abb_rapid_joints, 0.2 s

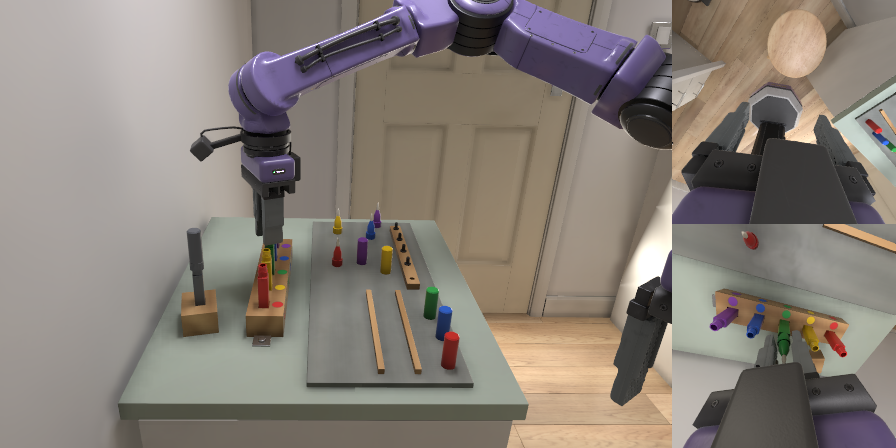R joints 138 59 15 72 -33 -84 -155, 509 -562 103, 0 0 -100, 15 99 0, 24. L joints 142 -4 40 91 -5 -69 67, 475 -7 165, 0 0 -100, 0 -100 0, 94. Torso joints 693. Camera 834 57 421, -54 -74 -40, -82 58 3
T_ROB_R: MoveAbsJ [138.4,59.0,15.4,71.9,-32.9,-84.4,-155.1], vmax, fine, tool0;
T_ROB_R: g_MoveTo 24.1;
T_ROB_L: MoveAbsJ [142.4,-3.8,39.6,90.8,-4.9,-69.3,66.9], vmax, fine, tool0;
T_ROB_L: g_MoveTo 94.0;
Set_torso [693.2];

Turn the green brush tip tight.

T_ROB_R: MoveAbsJ [138.0,60.2,17.2,71.9,-34.2,-85.0,-163.3], vmax, fine, tool0;
